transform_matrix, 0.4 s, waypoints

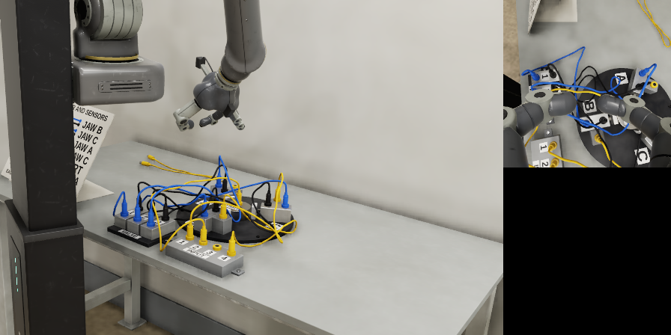R 286 29 287, -10 66 -74, 98 18 3, 22, tips 0 -24 158, 30 125 157, 0 22 160, -30 124 158. Base. Camera -357 -1288 636, 50 81 -30, 86 -51 6
matrix: -0.150 0.984 -0.099 0.286 0.729 0.178 0.661 0.029 0.668 0.027 -0.744 0.287; gripper: 0.022; thumb: 0.000 -0.024 0.158; index: 0.030 0.125 0.157; middle: 0.000 0.022 0.160; ring: -0.030 0.124 0.158
base: 0.000 0.000 0.000

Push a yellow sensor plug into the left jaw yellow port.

matrix: -0.148 0.983 -0.105 0.288 0.730 0.180 0.660 0.031 0.667 0.021 -0.744 0.286; index: 0.030 0.124 0.157; ring: -0.030 0.124 0.156
base: 0.062 0.004 0.132
